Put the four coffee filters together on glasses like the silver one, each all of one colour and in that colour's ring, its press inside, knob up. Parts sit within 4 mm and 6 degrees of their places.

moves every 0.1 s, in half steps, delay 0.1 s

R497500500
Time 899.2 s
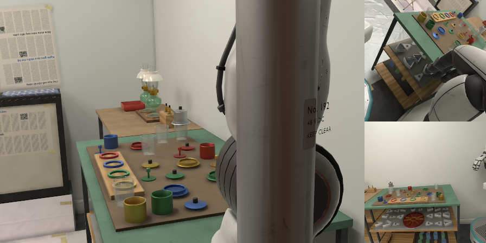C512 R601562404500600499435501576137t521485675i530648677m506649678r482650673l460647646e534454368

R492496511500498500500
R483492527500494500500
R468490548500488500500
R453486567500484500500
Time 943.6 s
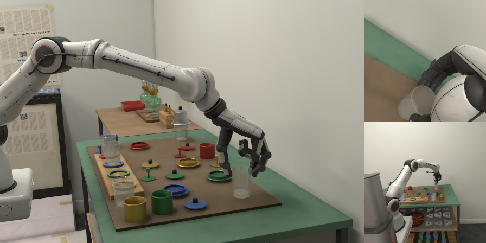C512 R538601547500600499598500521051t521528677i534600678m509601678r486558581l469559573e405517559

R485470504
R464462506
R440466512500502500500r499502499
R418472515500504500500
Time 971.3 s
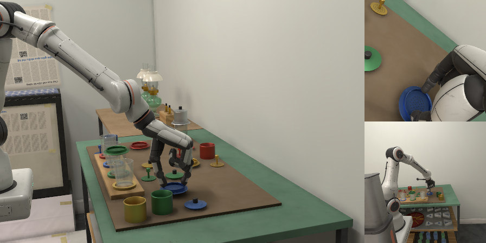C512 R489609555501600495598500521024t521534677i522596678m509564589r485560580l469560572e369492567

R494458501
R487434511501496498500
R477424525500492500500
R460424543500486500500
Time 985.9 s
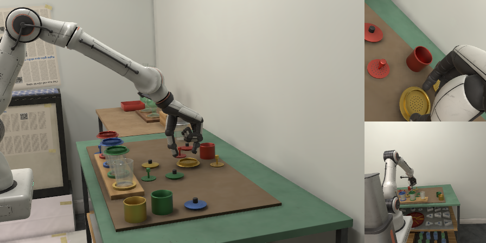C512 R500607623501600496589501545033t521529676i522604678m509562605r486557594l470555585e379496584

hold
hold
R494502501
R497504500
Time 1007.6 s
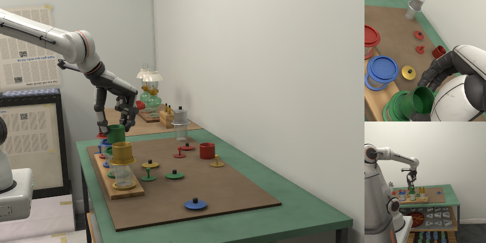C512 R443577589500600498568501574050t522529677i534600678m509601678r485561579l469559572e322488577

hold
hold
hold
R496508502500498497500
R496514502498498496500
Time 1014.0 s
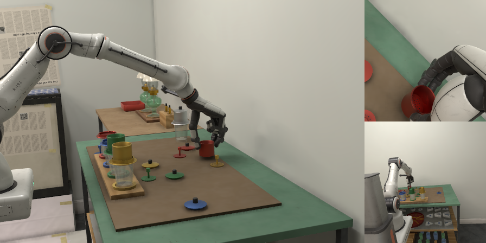C512 R517603645501600500585499553052t521529676i534602678m509602678r486558585l470557577e392506592

R411448501499492502500r499501496l500501497
R402456499499490502500
R398462499499490502500r499501497l500501497
R395464499499488502500
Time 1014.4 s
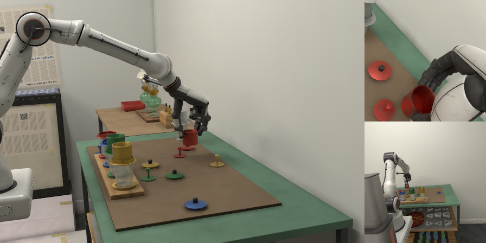C512 R498592645502600500581498558052t521529676i534602678m509602678r486559581l469559574e375495587

R394466501498488503500r500502498
R391468501499490504500
R391470501499490504500
R390472500499488504500
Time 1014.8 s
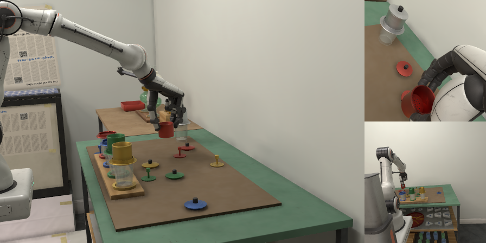C512 R475585645502600500577498564052t521529676i534602678m509602678r486560579l469559572e355488581

R391474498498488503500
R391478501498488503500
R390480500499490504500
R390484500499490504500
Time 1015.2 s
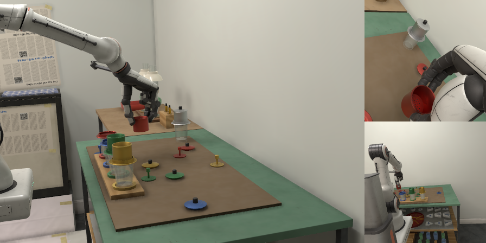C512 R452579645502600499571499570052t521529676i534602678m509602678r486561579l469559572e336487573

R394490501500488503500
R401496501500490503500
R426508501498492503500
R453516501
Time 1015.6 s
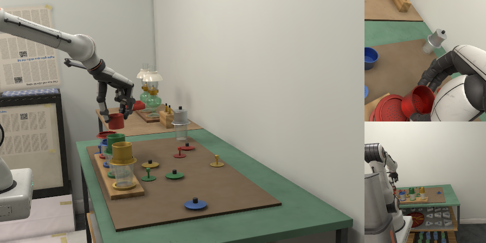C512 R430577645503600500566498575052t521529676i534602678m509602678r486560579l469559572e321489563

R477514501499498504500
hold
R496502502
hold
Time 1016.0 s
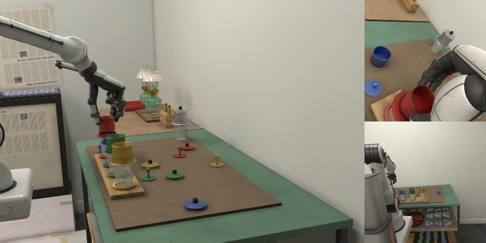C512 R426579645501600500565500576052t521529676i534602678m509602678r486560579l469559572e321490563

hold
hold
R497508500502500501500
R498516499
R498520499
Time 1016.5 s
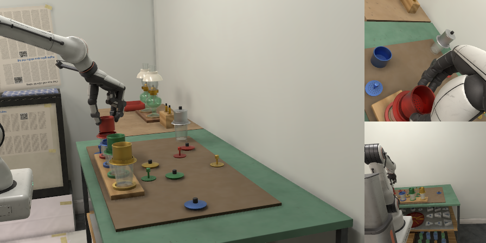C512 R426580645500600500565500576051t521529676i534602678m509602678r486560579l469559572e321489563

R497520500
R496516502
hold
R496504502
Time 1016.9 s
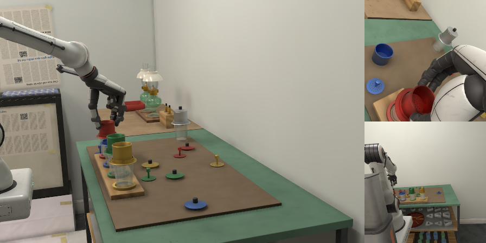C512 R426583645500600500565500576051t521529676i534602678m509602678r486560579l469559572e322489564

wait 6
R496504502
hold
hold
R496504502500498500500t501507499i500495499m500497499
R496502502500494500500t500502500i500498500m500499500
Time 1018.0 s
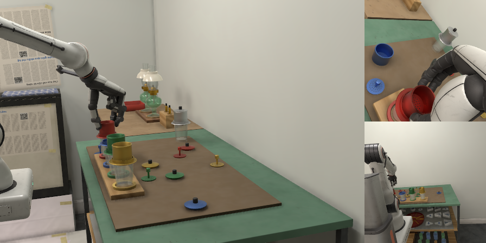C512 R426583645500600500565500576051t521529676i534602678m509602677r486560579l469559572e322489564

Rt500499500i500501500m500501500
R499498502500498500500t500499500i500502500m500502500
R497482500t500499500i500502500m500502500
R496464502t500498500i500502500m500503500
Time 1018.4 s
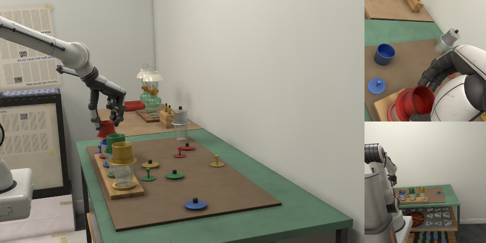C512 R426583645500600500563500578055t521527676i534603678m509604678r486560579l469559572e322489564

R497454508t500495500i500506500m500506500r500499502l500499502
R494458518500498500500t500492500i500510500m500509500r500496504
R493474541r500498508l501497507
R490492566500496500500m500504500r500499506l501498505
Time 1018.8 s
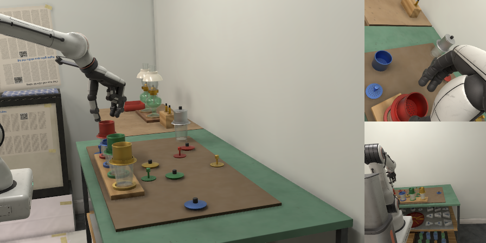C512 R426574646500600501562499578066t521523676i534610678m509610678r486559582l469558574e321490563

R486512586497496500500r500500504
R483524596498496499500r500500503l500500502
R484538599501494498500r500500503l501500502
R484546594r500500503l501500502
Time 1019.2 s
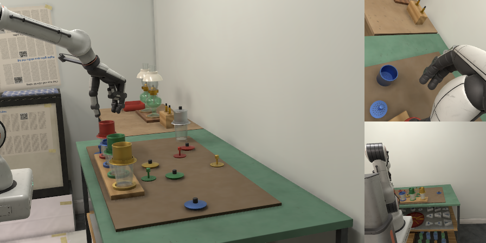C512 R424576666500600499559501580074t521519676i534614678m509614678r486557589l469556580e334487569

R485556590503496500500r500500503l501500502
R484562584503496500500r500500503l500500502
R487568574503496500500r500500503l500500503
R490572559
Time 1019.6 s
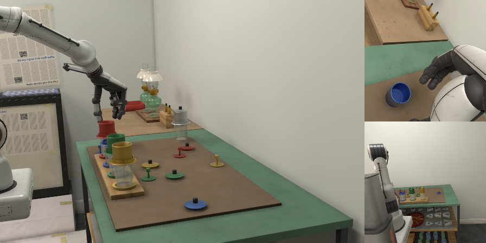C512 R421588685500600499557501582074t521519676i534614678m509614678r486557593l470556582e345487582

R492564536
R494548518
R497526505
R497510500501498498500
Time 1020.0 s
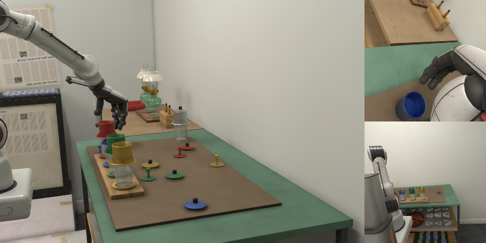C512 R421600692500600499556501583074t521519676i534614678m509614678r486557594l469556584e350488588

hold
hold
R498524499500502500500t500503500i500497500m500498500
R498544499t500505500i500495500m500495500
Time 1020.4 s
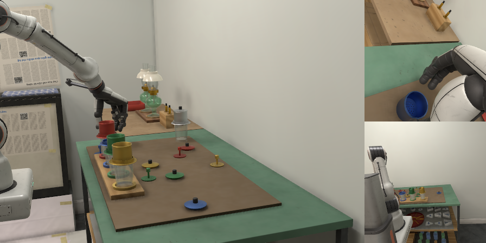C512 R421600692500600500555500583074t521519676i534614678m509614678r486557594l469556584e350488589

R497542498500502500500t500505500i500495500
R497524500t500504500i500495500m500495500
R497514500t500504500i500495500m500495500
Ri500495500
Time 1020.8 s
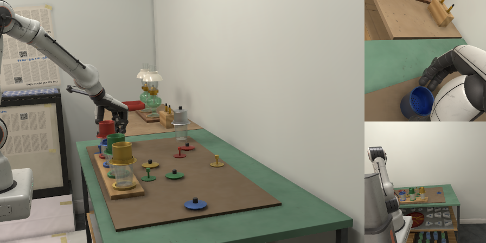C512 R421608692500600500556500583062t521524676i534607678m509608678r486557594l469556584e352489591

Rt500504500i500495500m500496500
Rt500504500i500495500m500496500
Rt500504500i500495500m500496500
Rt500499500i499500500m500496500
